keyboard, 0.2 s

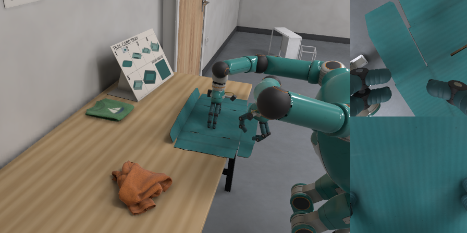R 210 731 1317, 0 100 0, -32 0 -95, 126, tips 0 -74 146, 12 73 147, -12 74 146. L 325 702 1124, -18 98 6, -66 -16 73, 37, tips 0 28 130, 12 -26 130, -12 -26 130. Base. Camera 1548, 2 48 87, 100 -3 0

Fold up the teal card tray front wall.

L> d5 f4 w7 i3 q6 j2
